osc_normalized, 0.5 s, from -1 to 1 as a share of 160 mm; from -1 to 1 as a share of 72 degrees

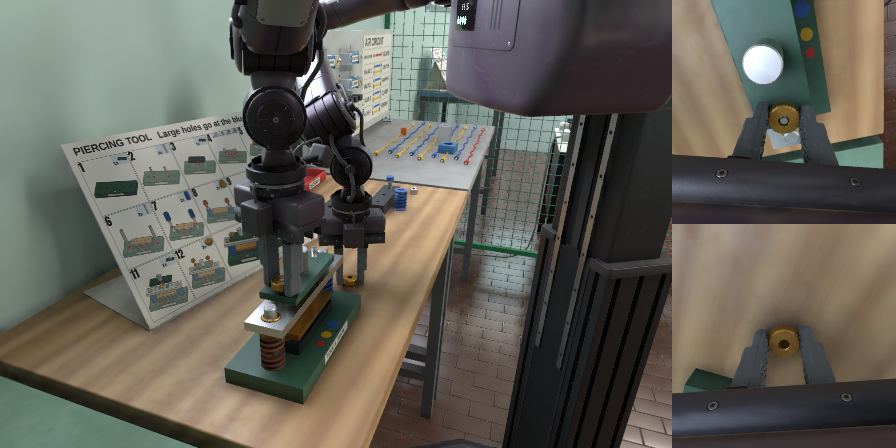R 258 -147 15, 0 0 -100, -100 9 0, 26. L 390 44 129, 0 0 -100, -63 78 0, 27. Base. Camera 422 571 427, -17 -90 -39, -98 19 0

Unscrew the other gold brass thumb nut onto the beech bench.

[0.001, 0.002, 0.012, 0.000, 0.000, 0.000, 0.23, 0.003, 0.000, -0.001, 0.001, 0.001, 0.821, 0.69, 0.000, 0.000, 0.000]
